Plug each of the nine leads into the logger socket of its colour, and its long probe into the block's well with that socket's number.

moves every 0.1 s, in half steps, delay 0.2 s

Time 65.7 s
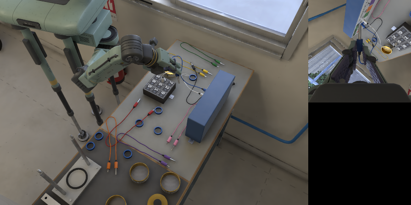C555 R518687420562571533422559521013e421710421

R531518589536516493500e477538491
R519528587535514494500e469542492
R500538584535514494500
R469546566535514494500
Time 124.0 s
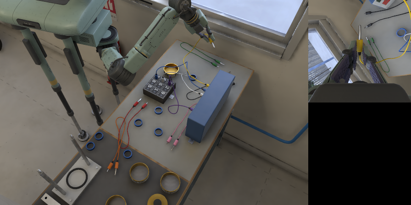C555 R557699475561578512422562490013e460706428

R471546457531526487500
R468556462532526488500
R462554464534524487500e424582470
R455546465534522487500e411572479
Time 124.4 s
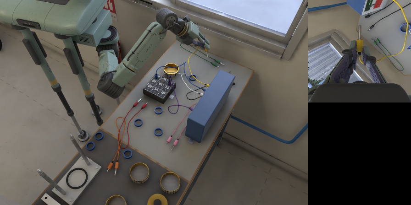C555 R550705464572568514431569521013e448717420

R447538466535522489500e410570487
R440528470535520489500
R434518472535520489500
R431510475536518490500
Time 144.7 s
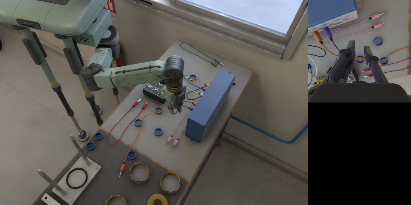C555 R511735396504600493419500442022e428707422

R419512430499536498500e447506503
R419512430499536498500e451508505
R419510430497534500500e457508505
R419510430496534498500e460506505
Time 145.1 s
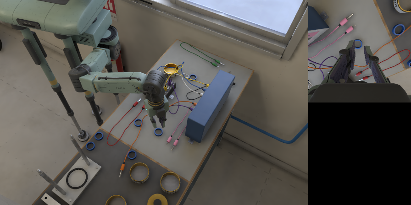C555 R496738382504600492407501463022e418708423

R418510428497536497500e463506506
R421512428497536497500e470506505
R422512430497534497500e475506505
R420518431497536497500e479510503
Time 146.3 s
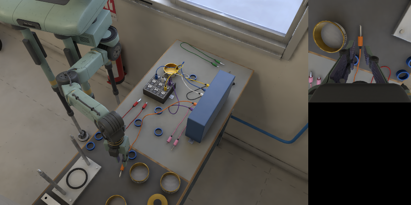C555 R459754350503599486403506522022e400718424

R500524500501502502500
R498546501
R500552500e489520499
R502542499
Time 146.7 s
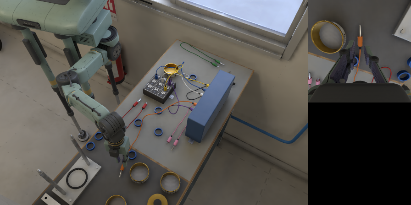C555 R459757350502599487403505523022e400719423

R501526502
R500514500
hold
R502502499500500500490
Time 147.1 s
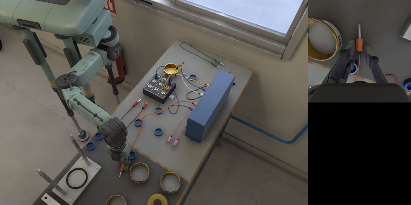C555 R460765350502599487403505523022e398723423

R502502499500500500479
hold
hold
hold
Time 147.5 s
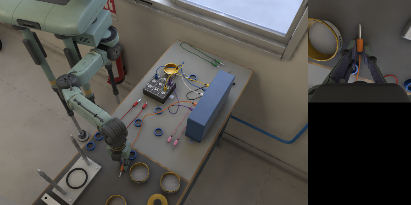C555 R460765350502599487403505523014e399723423

hold
hold
hold
hold
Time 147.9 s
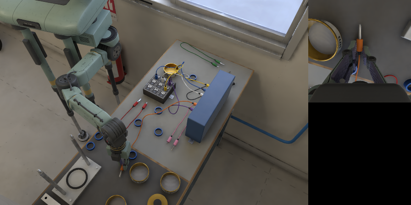C555 R460765350502599487403505523013e398723423

hold
hold
Re500520494
Re502536490
R498488501
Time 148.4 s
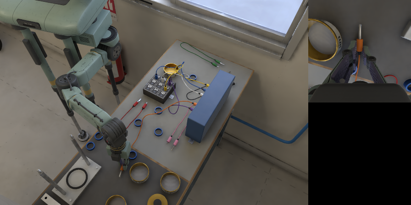C555 R460765350502599487403505523013e398723423

R495458504
R493422504502502496500
R491400505505508488500
R495392507507510481500
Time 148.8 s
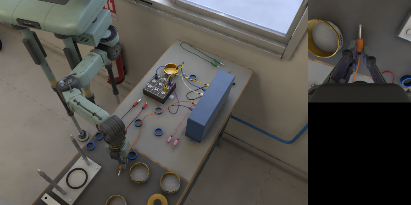C555 R459759350502599487403505523013e399726422

R503388510509512477500
R519390516509512471500e521458506
R535400520508512467500e518464506
R549404524510510465500e521472506
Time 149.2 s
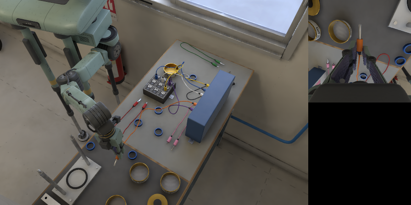C555 R459735352517598492407519531013e402718423

R560410528510510465500
R567410530510510465500
R567414530510510465500
R567416532513508466500
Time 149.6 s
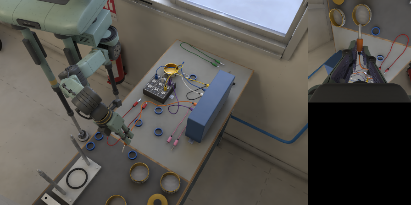C555 R470714358541591496417539541013e407711424

R565420539514506467500e514486504
R567430551514506470500
R567448566514506473500
R566468580516506476500
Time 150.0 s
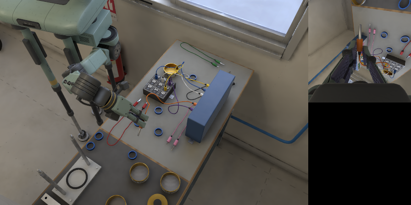C555 R484696366562578501432553550013e412707424

R562484592519504476500e464542494
R556494594520504480500e465540496
R555498598521504485500e479532494
R556498600522502489500e490524495
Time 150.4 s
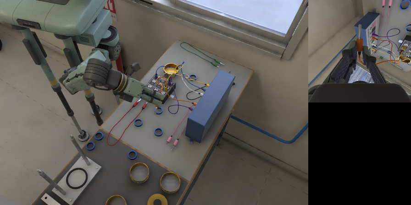C555 R500690386576564508445558561013e405715423

R557498598523502493500e497514497
R555498595523502496500
R556500597523504496500
R558498595523504496500e509500498
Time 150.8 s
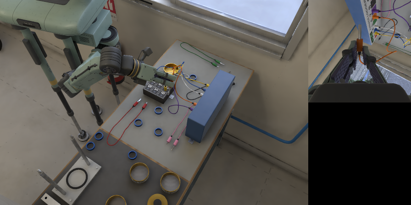C555 R511689405580559515450551570013e404717423

R557498598524504498500e514492498
R555498598523504499500e517488499
R553500596523504499500e520486499
R538508591524504498500e507496499
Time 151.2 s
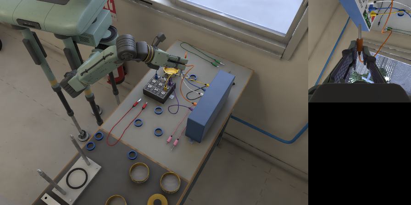C555 R523688426581554522453539579013e407717422

R499528579523504493500e472526501
R459546556522504489500e438566501
R428558527522502486500e416598506
R412562504522502486500e406620517
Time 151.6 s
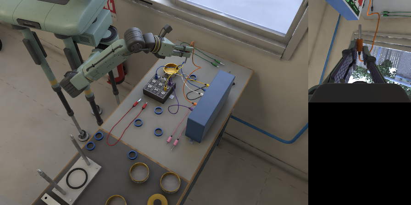C555 R527692445584547528457526586013e406717422

R405562497522500486500e413630527
R405562497522500486500
R407566495522500486500
R415572496521500487500
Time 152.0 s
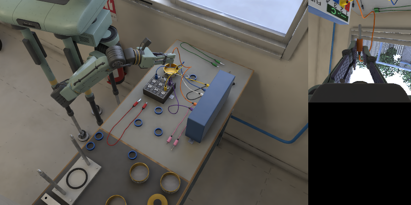C555 R506707447589530533461514591013e384748428

R434580496519500489500
R452588499518500490500e496648572
R476600499512498492500e534654568
R500602503506498498500e555634561
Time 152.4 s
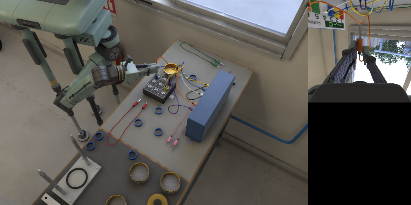C555 R492721447592517536463504593013e376772439

R525582510e546590542
R537554516498500501500e530542519
R525526510
R507508502
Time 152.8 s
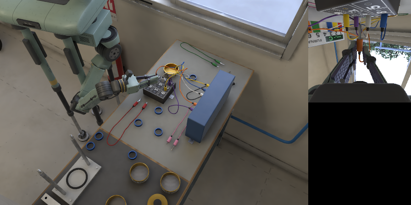C555 R494740448592512538462501592013e386801453

hold
hold
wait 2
Re518512500
Re534524500
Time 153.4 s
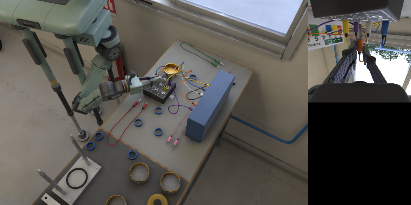C555 R496742449592512537462502593013e387803453

R502502499e538526502
R502506499e526520506
R502510499e513514510
R500514500
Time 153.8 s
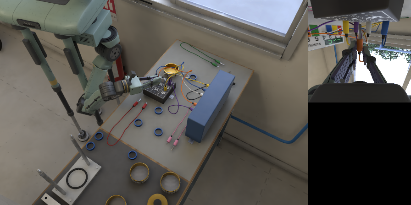C555 R496743449592512537462501593013e394808454

R500518500
R500524500500500503500
R500534500e519528526
R500540500498500504500e534538531
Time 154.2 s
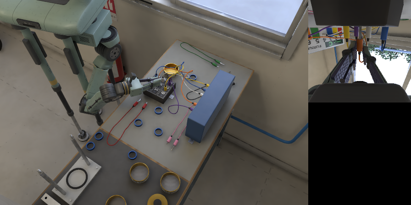C555 R496746449592512537462501593013e395810456

R500540500e530532529
R500528500e513516515
hold
R502510499
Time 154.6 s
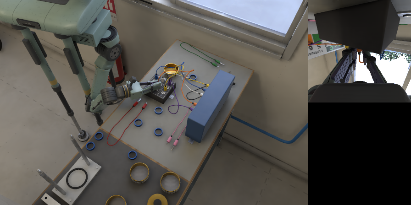C555 R496752449592511537463502593013e401817463

R502502499501500504500
R502500499
hold
R500500500500500500500
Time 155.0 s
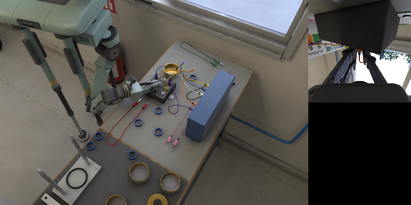C555 R496752449592512537462501593013e401817463

hold
hold
R500500500500500500510
R500500500500500500508
